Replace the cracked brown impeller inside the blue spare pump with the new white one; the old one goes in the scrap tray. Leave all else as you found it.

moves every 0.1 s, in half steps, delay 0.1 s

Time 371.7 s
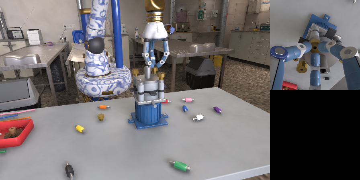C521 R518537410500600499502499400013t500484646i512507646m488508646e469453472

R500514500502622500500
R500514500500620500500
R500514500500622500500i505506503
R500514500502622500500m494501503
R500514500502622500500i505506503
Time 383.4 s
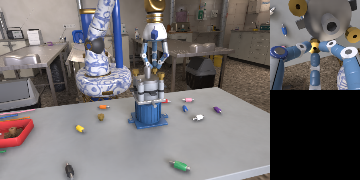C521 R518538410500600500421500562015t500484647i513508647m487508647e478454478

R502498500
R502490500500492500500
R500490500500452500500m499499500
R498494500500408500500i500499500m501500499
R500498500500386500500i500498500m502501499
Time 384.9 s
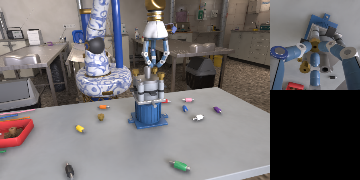C521 R518537410500600500526500404015t500484647i513508647m486508647e469453472

R500500500502384500500
R500500500502380500500
R500500500500380500500
R500498500500384500500
R500500500502384500500
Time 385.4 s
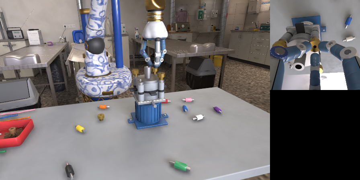C521 R518537410500600500598500481015t500484647i513508647m486508647e466453469

R500500500502380500500
R500500500500380500500e495500495
R500500500500382500500
R500500500500390500500
R498510500500432500500
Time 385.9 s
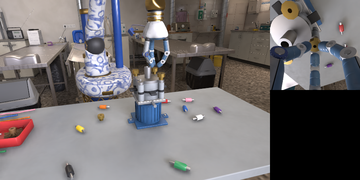C521 R518537410500600500560500580015t500484647i513508647m486508647e464453467

R500518500500484500500
R500512500500548500500
R500510500500596500500
R500510500500616500500t500501500i500501500
R500508500500620500500
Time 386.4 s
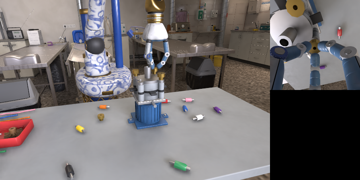C521 R518538410500600500579500561015t500484647i513506646m487508647e465453468

R500508500500620500500i500502500
R500508500500622500500
R500508500500620500500
R500508500500620500500m500499500
R500508500500622500500i500502501
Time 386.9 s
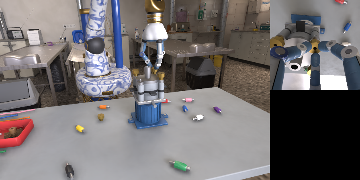C521 R518538410500600500590500456015t500485647i514507646m487508647e468453470

R500508500500622500500
R500508500500622500500
R500508500500622500500
R500508500500622500500i500502501m500498500
R500508500500622500500
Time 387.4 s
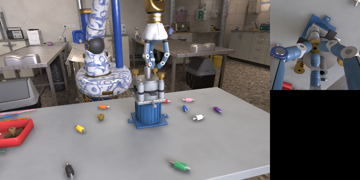C521 R518539410500600500498500400015t500485647i514507646m487509647e471453473

R500508500500620500500e522504513
R500508500500620500500t500499500
R500510500500620500500i500503501
R500510500500622500500
R502508500500622502500m500498500
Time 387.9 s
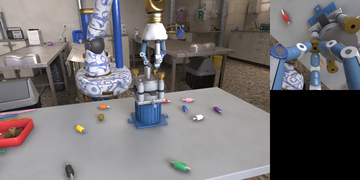C521 R518539410500600500414500448015t500485646i513507646m487508646e474453475

R500508500500620502500
R500510500500620500500
R500508500500612500500
R502508500500572500500t500500501
Rm500498500
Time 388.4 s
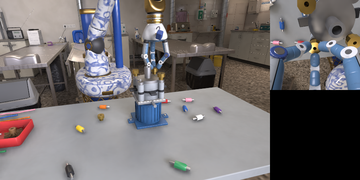C521 R518539410500600500419500559015t500484646i513508646m486508646e479454478

hold
Rm500497500
R500508500
R500500500
R500492500502494500500t500499500
R500492500500452500500i500500501
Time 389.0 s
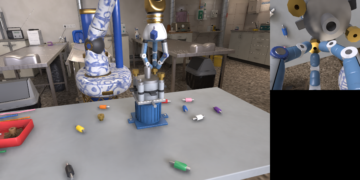C521 R518538410500600500422500562015t500485647i513509647m486507647e479454478

R500494500500408500500i500498500m500501500
R500498500500388500500i500498499m500502500
R500500500500382498500
R500498500502380498500
R500498500500382500500
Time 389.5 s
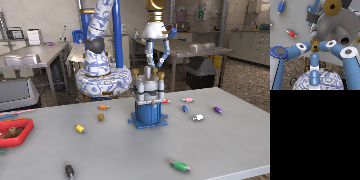C521 R518537410500600500401500486015t500484647i513508647m486507646e475453476

R500500500500384500500
R500500500500382500500
R500500500502382500500
R500500500502380500500
R500500500500382498500
